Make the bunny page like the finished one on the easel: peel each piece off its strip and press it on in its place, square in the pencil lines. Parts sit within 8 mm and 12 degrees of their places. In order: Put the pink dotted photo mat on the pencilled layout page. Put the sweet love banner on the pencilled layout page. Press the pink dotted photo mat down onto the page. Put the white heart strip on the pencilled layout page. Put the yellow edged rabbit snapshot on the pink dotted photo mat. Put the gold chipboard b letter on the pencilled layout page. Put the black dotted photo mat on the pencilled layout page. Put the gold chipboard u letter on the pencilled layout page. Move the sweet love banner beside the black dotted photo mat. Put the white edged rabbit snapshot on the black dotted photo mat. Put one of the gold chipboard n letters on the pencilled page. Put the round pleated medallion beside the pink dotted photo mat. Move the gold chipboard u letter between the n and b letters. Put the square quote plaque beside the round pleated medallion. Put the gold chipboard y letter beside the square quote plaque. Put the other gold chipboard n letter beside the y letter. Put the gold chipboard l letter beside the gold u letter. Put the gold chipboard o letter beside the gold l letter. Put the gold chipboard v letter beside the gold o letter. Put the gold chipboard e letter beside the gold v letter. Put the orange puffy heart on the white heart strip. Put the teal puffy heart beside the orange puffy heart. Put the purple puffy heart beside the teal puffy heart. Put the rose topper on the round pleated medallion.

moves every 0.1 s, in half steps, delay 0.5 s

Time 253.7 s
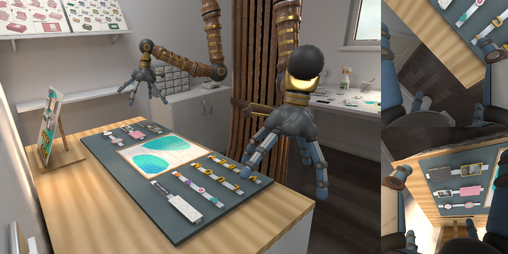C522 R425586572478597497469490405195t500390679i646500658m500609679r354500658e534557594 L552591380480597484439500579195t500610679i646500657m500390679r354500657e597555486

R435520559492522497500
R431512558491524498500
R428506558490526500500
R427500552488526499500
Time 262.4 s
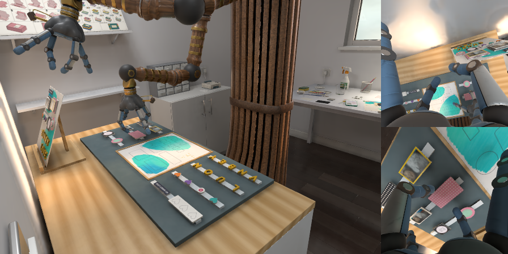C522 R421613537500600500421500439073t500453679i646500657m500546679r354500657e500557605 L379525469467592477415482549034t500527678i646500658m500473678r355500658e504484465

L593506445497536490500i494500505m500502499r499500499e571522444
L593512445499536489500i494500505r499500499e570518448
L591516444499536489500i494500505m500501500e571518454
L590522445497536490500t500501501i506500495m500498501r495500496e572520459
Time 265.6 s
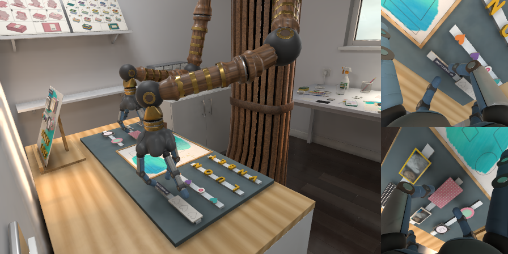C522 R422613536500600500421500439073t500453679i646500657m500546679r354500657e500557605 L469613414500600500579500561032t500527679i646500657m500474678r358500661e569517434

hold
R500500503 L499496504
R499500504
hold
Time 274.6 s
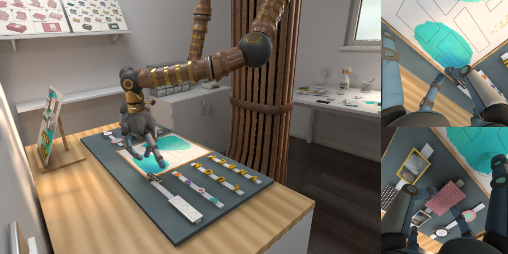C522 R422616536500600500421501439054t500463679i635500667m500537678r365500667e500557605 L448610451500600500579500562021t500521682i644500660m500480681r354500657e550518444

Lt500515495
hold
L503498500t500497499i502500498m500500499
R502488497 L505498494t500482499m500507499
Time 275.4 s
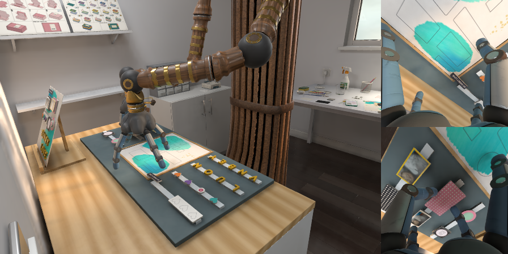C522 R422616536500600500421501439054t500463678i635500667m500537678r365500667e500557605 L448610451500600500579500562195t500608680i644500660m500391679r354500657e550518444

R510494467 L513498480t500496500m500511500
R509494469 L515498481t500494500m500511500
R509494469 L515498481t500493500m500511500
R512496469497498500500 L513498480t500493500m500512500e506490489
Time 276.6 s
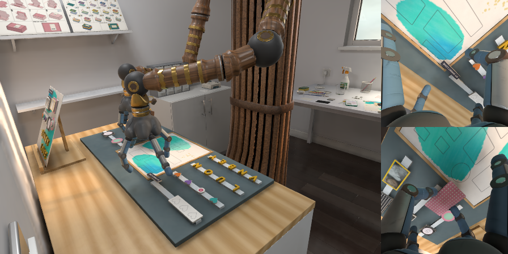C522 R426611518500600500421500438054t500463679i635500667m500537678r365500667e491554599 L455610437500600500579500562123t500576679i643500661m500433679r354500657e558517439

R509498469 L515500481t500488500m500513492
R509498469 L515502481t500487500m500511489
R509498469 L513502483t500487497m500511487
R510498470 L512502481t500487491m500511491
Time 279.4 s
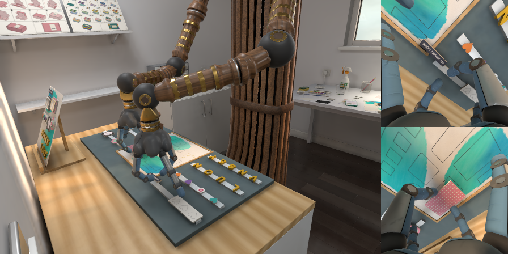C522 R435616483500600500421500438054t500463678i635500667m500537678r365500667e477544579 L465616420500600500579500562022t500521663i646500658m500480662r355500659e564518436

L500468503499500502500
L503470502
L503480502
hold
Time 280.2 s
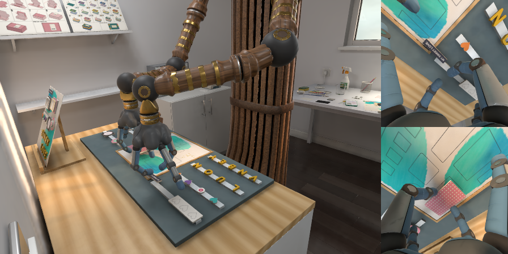C522 R435616483500600500421500438054t500463678i635500667m500537678r365500667e477544579 L465610420500600499579501562022t500521663i646500657m500480662r354500658e566517435

Lt500533518m500467518
Lt500566518m500433519
Lt500563510m500433511
Lt500545500m500446499
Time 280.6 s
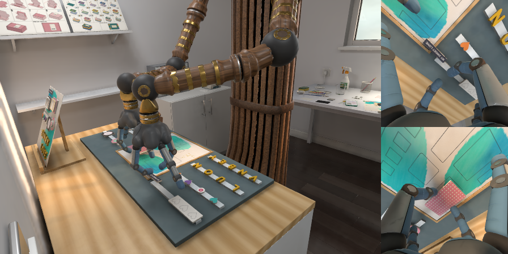C522 R434616483500600500421500438054t500463678i635500667m500537678r365500667e477544579 L464610420500600499579500562022t500521663i646500657m500479663r354500658e566517435

Lt500524496
Lt500513497m500485496
Lt500506498
Lt500500499m500498499
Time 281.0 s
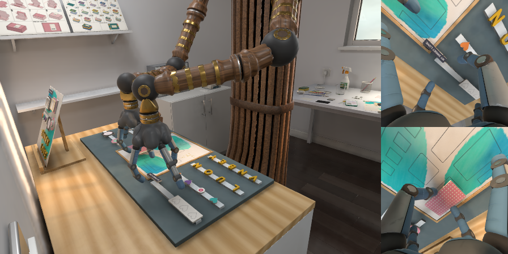C522 R435616483500600500421500438054t500463678i635500667m500537678r365500667e477544579 L465610420500600499579500562142t500582684i646500657m500420685r354500658e566517435

L503498500t500485499m500506500
L505498496500502500500m500511500
L508496493t500491499m500510499
L508496493t500497499m500510499
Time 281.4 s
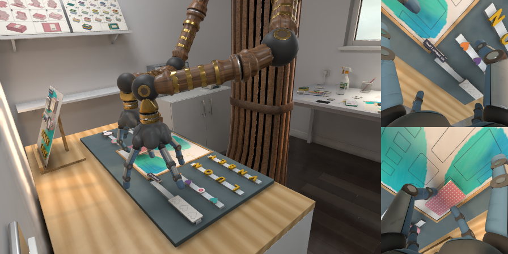C522 R435616483500600500421500438054t500463678i635500667m500537678r365500667e477544579 L465610420500600499579500562195t500606680i646500657m500391680r354500658e566517435

L508498493t500498499m500510499
L508498493t500497500m500511500
L508498493t500494500m500512500
L508498493t500493500m500512500
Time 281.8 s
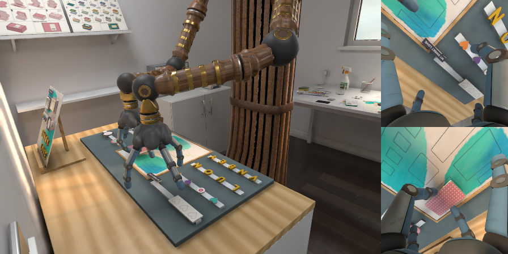C522 R435616483500600500421500438054t500463678i635500667m500537678r365500667e477544579 L466610418500600500579500561170t500592679i646500657m500403679r354500658e567517434

L508498493t500492500m500512500e494490495
L506498495t500493500m500512500
L506496495t500493500m500512500
L508498496t500493500m500512500
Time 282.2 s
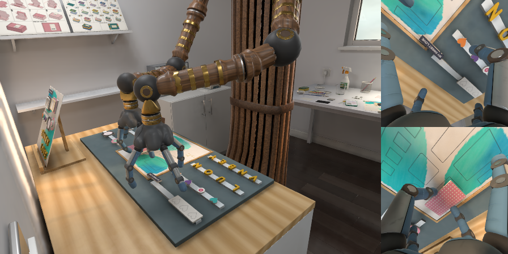C522 R435616483500600500421500438054t500463678i635500667m500537678r365500667e477544579 L467610417500600500579500561154t500588679i646500657m500414679r354500658e568517434

L509498494t500492500m500512500
L508498493t500492500m500512500
L508500493t500490500m500512500
L508500493t500488500m500512500
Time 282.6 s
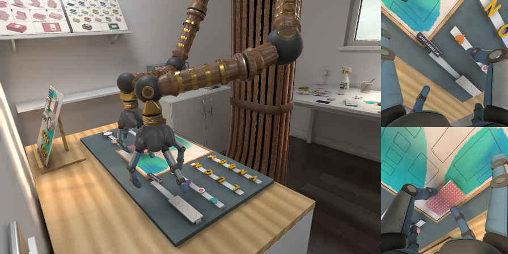C522 R435616483500600500421500438054t500463678i635500667m500537678r365500667e477544579 L468610415500600500579500561130t500579679i646500657m500429679r354500658e569516433

L506502495t500488500m500512500
L506502495t500488500m500512500
L508502496t500488500m500512500
L506504495t500488500m500512500
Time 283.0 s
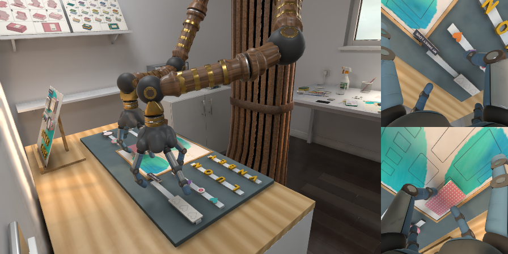C522 R435616483500600500421500438054t500463678i635500667m500537678r365500667e477544579 L470610413500600500579500561105t500568679i646500657m500443679r354500658e570516433

L505506496t500488500m500512500
L504506498t500488500m500513500
L504506498500500500500t500488500m500513500
L503508500t500488500m500506500
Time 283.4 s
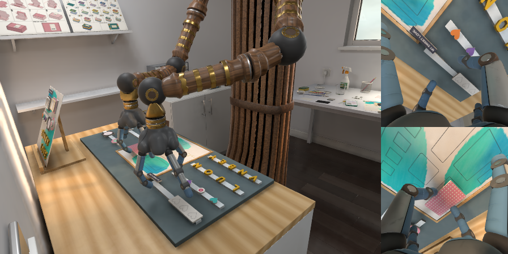C522 R435616483500600500421500438054t500463678i635500667m500537678r365500667e477544579 L471611411500600500579500561075t500553679i646500657m500457679r354500658e571516433

L502508501t500488500m500506499
L503508502t500491500m500502499
L503508502t500499499i497500503m500507498r503500502
L502508501t500499500i499500500m500501500r499500500
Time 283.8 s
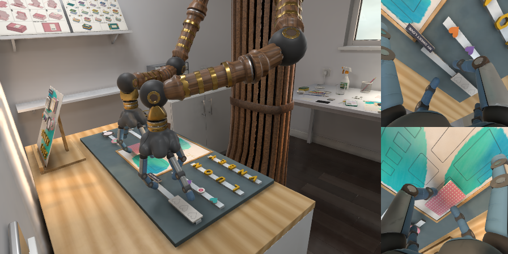C522 R435616483500600500421500438054t500463678i635500667m500537678r365500667e477544579 L472613410500600500579500561045t500537679i646500657m500472679r354500658e571516433

L500504503t500499500r499500499
Lt500496499i498500501m500501499r502500502
Lt500499500i503500497m500499500r499500499
Lm500501500r499500499
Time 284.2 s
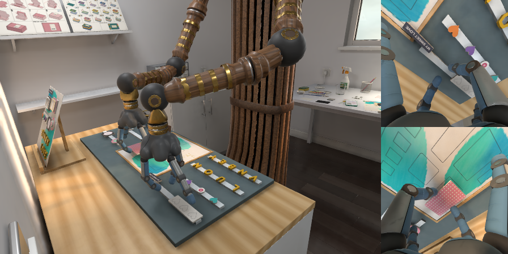C522 R435616483500600500421500438054t500463678i635500667m500537678r365500667e477544579 L472615409500600500579500561028t500526679i646500657m500478678r355500658e571517434

Lt500499499i504500496m500502499r502500502
Lt500498499i502500499m500503499r505500504
Li501500500r506500505
Li500500499r507500506
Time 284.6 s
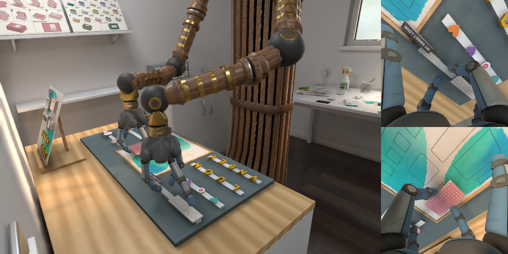C522 R435616483500600500421500438054t500463678i635500667m500537678r365500667e477544579 L472616409500600500579500561026t500525679i640500663m500479678r355500658e571517434

Li499500501r506500504
L502488501r505500504
L502476501t500499502i508500493m500497502r491500493
L500468503t500500501i506500494m500501500r492500494
L501468506i506500494m500497502r492500493e496486489
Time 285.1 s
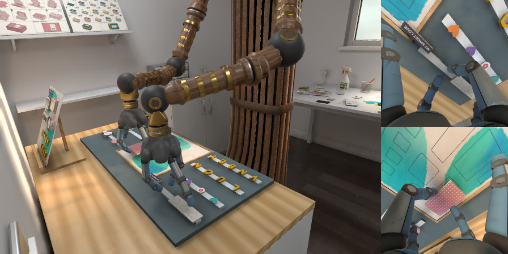C522 R435616483500600500421500438054t500463678i635500667m500537678r365500667e477544579 L472616409500600500579500561021t500523678i641500662m500481677r361500663e571517434

L500478503m500498501
Li505500496r495500496
Lt500499500
L502498504
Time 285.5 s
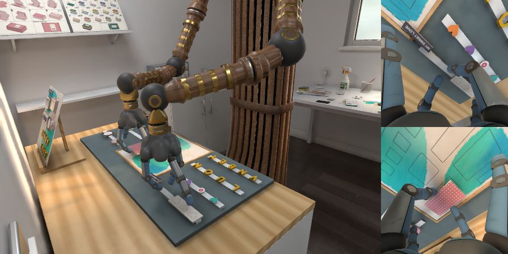C522 R435616483500600500421500438054t500463678i635500667m500537678r365500667e477544579 L472612409500600500579500561022t500522679i642500662m500480678r357500660e572517433

Li504500496r499500499
Lt500509504m500491503
Lt500533509m500474508
Lt500557507i504500496m500442505
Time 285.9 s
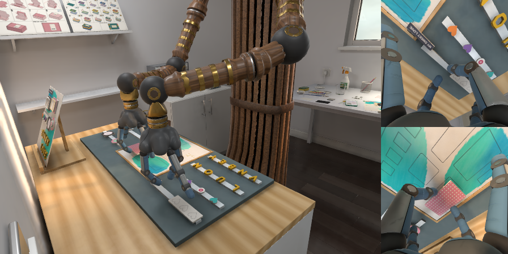C522 R435616483500600500421500438054t500463678i635500667m500537678r365500667e477544579 L472610409500600500579500561024t500523679i642500661m500479679r356500660e572515432

Lt500569498m500430499
Lt500555492m500449496
Lt500527494m500471496
Lt500512496m500481495
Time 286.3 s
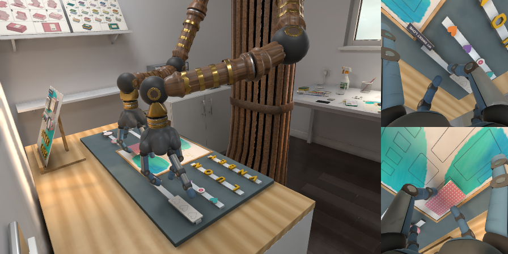C522 R435616483500600500421500438054t500463678i635500667m500537678r365500667e477544579 L472610409500600500579500561061t500543686i643500660m500462685r354500657e572515432

hold
Lt500500499i503500497m500493497
Lt500484499m500504498
L501498506m500511499
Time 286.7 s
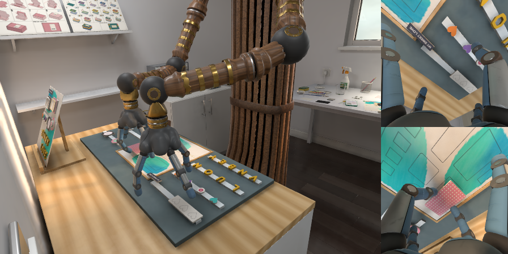C522 R435616483500600500421500438054t500463678i635500667m500537678r365500667e477544579 L472610409500600500579500561183t500605681i643500660m500403683r354500657e572515432

L501500506m500510499
L501502506t500496500m500511500
Lt500497500m500512500
L500502503t500497500m500512500
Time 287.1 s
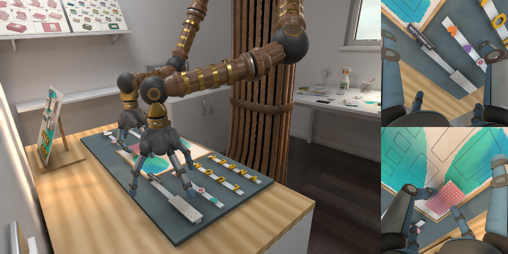C522 R435616483500600500421500438054t500463678i635500667m500537678r365500667e477544579 L472610409500600500579500561183t500598680i642500661m500396679r354500657e572515432

L500502503t500495500m500511500
L500502503t500493500m500512500
L500500503t500492500m500512500
L500500503t500492500m500512500
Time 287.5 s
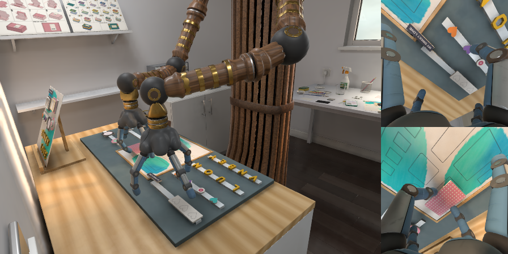C522 R435616483500600500421500438054t500463678i635500667m500537678r365500667e477544579 L472610410500600500579500561163t500591679i642500661m500408679r354500657e572516432

L502502504t500493500m500512500
L502502504t500493500m500512500
L500502503t500492500m500512500
Lt500492500m500512500
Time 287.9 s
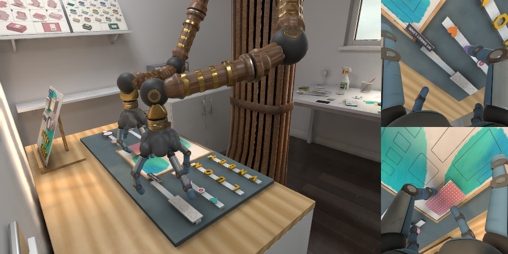C522 R435616483500600500421500438054t500463678i635500667m500537678r365500667e477544579 L472611410500600500579500561141t500583679i642500661m500423679r354500657e572516432

L499502504t500490500m500512500
Lt500488500m500512500
L500502503t500488500m500512497
L502502501t500488500m500512492
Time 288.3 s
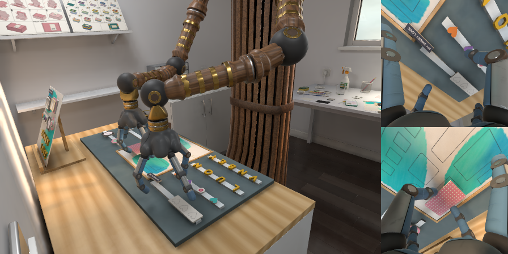C522 R435616483500600500421500438054t500463678i635500667m500537678r365500667e477544579 L472612410500600500579500561117t500574679i642500661m500437679r354500657e572516433

Lt500487499m500511489
L502500504t500487497m500511487
L502502504t500488492m500512491
L500502503t500490490m500511495
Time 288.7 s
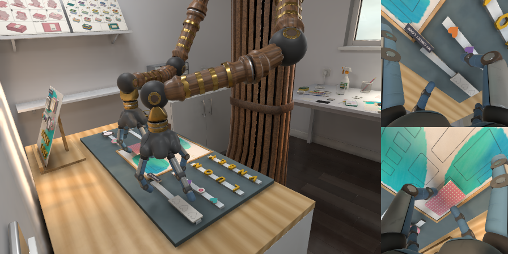C522 R435616483500600500421500438054t500463678i635500667m500537678r365500667e477544579 L472613410500600500579500561089t500560679i642500661m500451678r354500657e571516433

L500502503t500490488m500510498
L500502503t500487492m500505500
L500502503t500490495m500505500
L502502504t500493498m500504500
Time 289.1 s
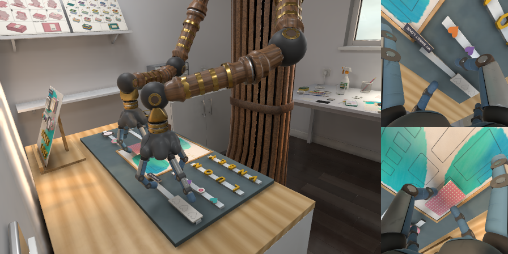C522 R435616483500600500421500438054t500463678i635500667m500537678r365500667e477544579 L472614410500600500579500561057t500544676i642500661m500467664r354500657e571517433

L502502504t500496499
Lt500496500
L500500503t500496500
L500502503t500498499i503500497m500502499r501500501
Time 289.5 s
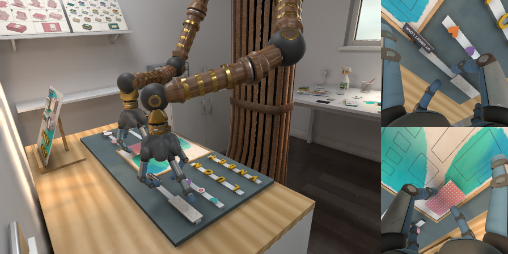C522 R435616483500600500421500438054t500463678i635500667m500537678r365500667e477544579 L472615410500600500579500561032t500528663i642500661m500476663r354500657e571517433

Lt500499500i504500496m500500501r501500500
Lt500499500i504500497m500501500
Lt500498499i502500498m500502499r504500503
Lt500498500i504500496m500499500r498500499
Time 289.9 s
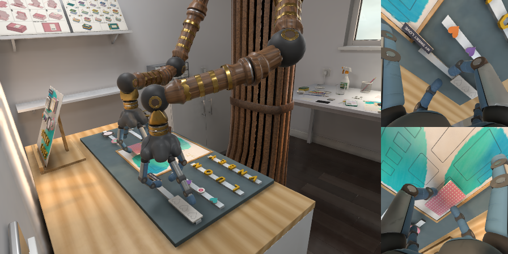C522 R435616483500600500421500438054t500463678i635500667m500537678r365500667e477544579 L472616410500600500579500561025t500524663i642500661m500479663r354500657e571517434

Lm500499500r498500499
hold
hold
R502510504
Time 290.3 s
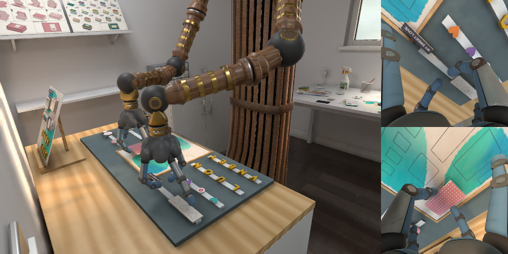C522 R435616483500600500421500438054t500463678i635500667m500537678r365500667e477544579 L472616410500600500579500561022t500522662i644500660m500480663r356500658e571517434

R504522505502502501500
R504524505
R502518504t500501500
R502510504m500499500
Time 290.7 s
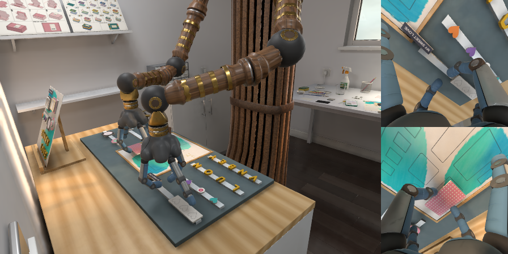C522 R435616483500600500421500438054t500463678i635500667m500537678r365500667e477544579 L472616410500600500579500561022t500521663i646500657m500479663r354500657e571517434

Rt500499500m500501500
R500498503t500499500m500502500
Rt500498500m500502500
Rm500502500
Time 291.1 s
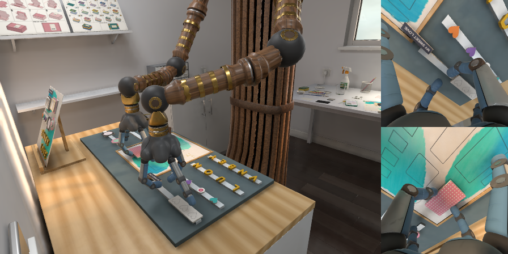C522 R435621484500600501421500439054t500462679i635500667m500537678r365500667e478544579 L472616410500600500579500561022t500521663i646500657m500479663r354500657e571517434

R500496503
R500484503498500503500e492500504
R497474500495500506500i505500497m500501500r495500497
R477480485491500508500i508500494r492500494
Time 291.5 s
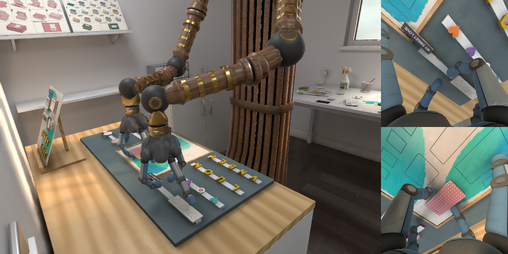C522 R435621484500600501421500439058t500461679i635500667m500538679r365500667e478544579 L472616410500600500579500561022t500521663i646500657m500479663r354500657e571517434

R457492467489500511500i508500494r492500494
R461502472493500510500i505500496r495500496
R481504485t500499500i505500496r495500496
R495508496i503500497r497500497
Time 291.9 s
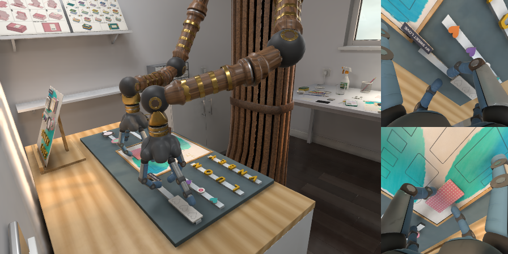C522 R435618483497600499421497439060t500460679i636500666m500540679r364500666e478545581 L472616410500600500579500561022t500521663i646500657m500479663r354500657e571518434

R500510503
R501508506
hold
hold
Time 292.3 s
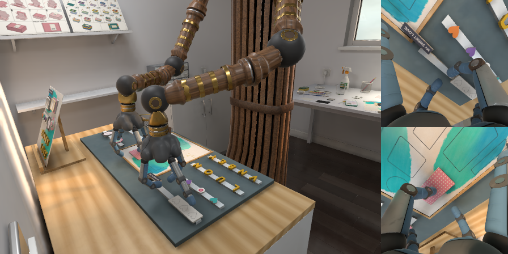C522 R427619477492599494421490439061t500459679i644500659m500540679r356500659e475543578 L472616410500600500579500561022t500521663i646500657m500479663r354500657e571518434

hold
Rt500497501 L500486503
Rt500497502 L500472503
R500504503 L502466501
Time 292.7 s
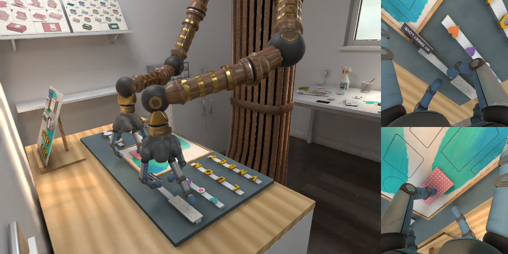C522 R427619478492600494421490439059t500461678i646500658m500540679r354500658e475542577 L473616410500600500579500561022t500521663i646500657m500479663r354500657e571518434

Rt500497502 L502470501e496484489
L500482503
hold
L499498504
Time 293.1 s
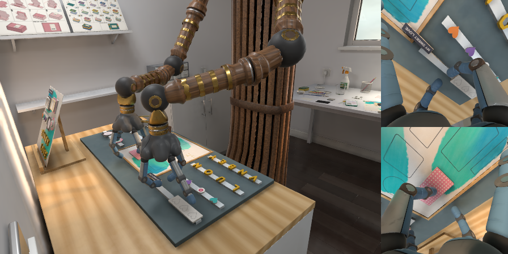C522 R427619477492600494421491439060t500460678i646500658m500540679r354500658e475542577 L472613410500600500579500561022t500521663i646500657m500479663r354500657e572517433

Rt500496502
L500498503
hold
Lt500504503m500496503
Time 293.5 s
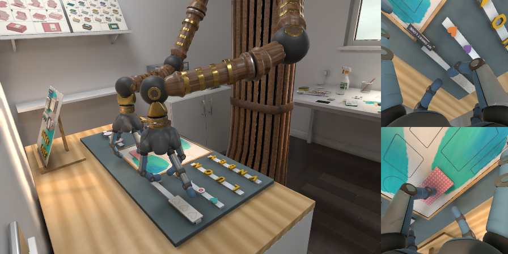C522 R427619477492600494421490439060t500460679i646500658m500540679r354500658e475542577 L472610410500600500579500561022t500521663i646500657m500479663r354500657e572515432

Lt500519512m500483510
Lt500546519m500454521
Rt500496501 Lt500570515m500424515
Lt500560505m500432505
Lt500539497m500458496
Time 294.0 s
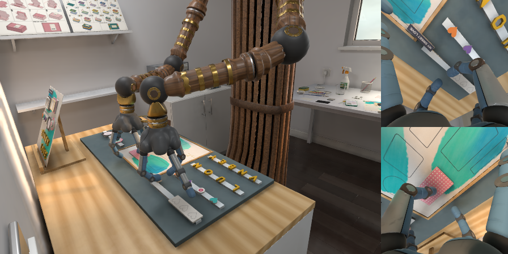C522 R427619477492600494421490439061t500460679i646500658m500540679r354500658e475542577 L472610410500600500579500561023t500522663i646500657m500478663r354500657e572515432

Lt500519496m500481495
Rt500496502 Lt500508498
Lt500504499
R501500506 L503498500t500490499m500503499
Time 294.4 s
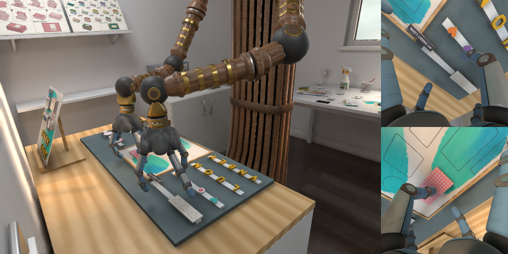C522 R427619477492600494421490439061t500460679i646500658m500540679r354500658e475542577 L472610410500600500579500561174t500596682i646500657m500402683r354500657e572515432

R502484507 L508498493t500485500m500510500
R504468521500500500500t500503500m500496500 L511498489t500488499m500511500
R511460549501500498500t500506498i498500502m500496499r502500502 L514496485t500494500m500511500
R519464577504500495500t500504499i501500500m500499500r499500500 L515496487t500497500m500511500
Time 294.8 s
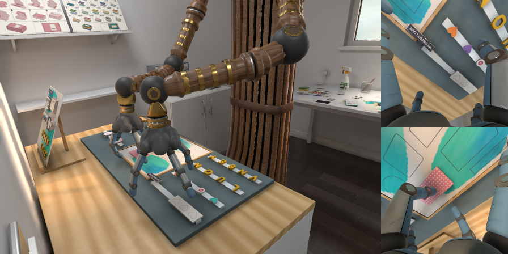C522 R427619477492600494421490439061t500460679i646500658m500540679r354500658e475542577 L472610410500600500579500561195t500608680i646500657m500391679r354500657e572515432

R521476597504500495500t500502499m500499500 L515496487t500497500m500511500
R521490607505500494500t500503499i498500502m500497499r502500502 L513498487t500495500m500511500
R523498611506500495500t500501500i499500500m501500500r501500500 L513498487t500493500m500511500
R523500608506500495500t500502499i499500501m500497499r501500501 L514498485t500493500m500511500
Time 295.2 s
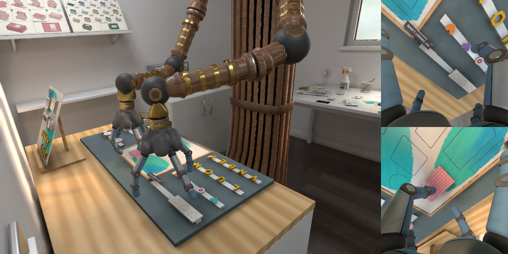C522 R428614482493600494421491439057t500461679i646500658m500538679r355500658e477545582 L474610407500600500579500561171t500594679i646500657m500403679r354500657e574515431

R523502608508500493500t500499501i502500498m500501501r498500498 L514498485t500493500m500511500
R522502610t500501500i503500498m500498500r497500497 L512498484500498500500t500493500m500511500
R523502611505502496500t500501500i499500500r501500500 L511498486t500493500m500511500
R526502611t500501500i502500498m500500501r496500496 L513498487t500492500m500512500
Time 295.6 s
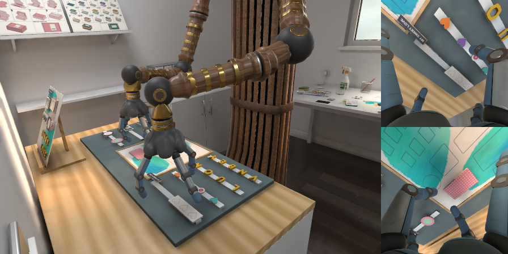C522 R433610504496600497421495439053t500464678i644500659m500536678r356500659e490553595 L477610404500600500579500561151t500588679i646500657m500416679r354500657e576515431

R524504609503500500500t500500501m500501501r497500497 L515498487t500492500m500512500
R524510604r494500494 L514498485t500492500m500512500e498490493
R520518589t500499500r497500497 L514498485t500490500m500512500e496490492
R515524567r497500497 L512500484t500488500m500513500
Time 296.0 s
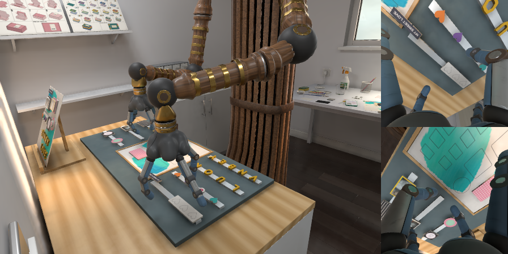C522 R438610527499600499421499439051t500464678i643500660m500535678r359500662e507558604 L480610400500600500579500561129t500579679i646500657m500430679r354500657e577515430

R506524538r497500497 L511502486t500488500m500513500
R502518517r493500494 L511502486t500487500m500513500
L513502487t500487499m500513499
Rr492500493 L513504487t500487499m500512499
